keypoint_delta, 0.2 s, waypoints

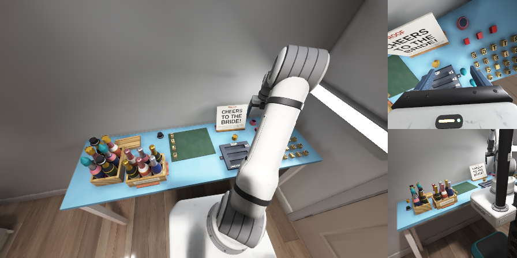R 370 569 613, 0 100 -1, 99 0 -14, 87. Base. Head -8 49. Camera 765, 0 75 66, 100 0 0

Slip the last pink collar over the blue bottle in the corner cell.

R540525546503500506501499494 B500500500
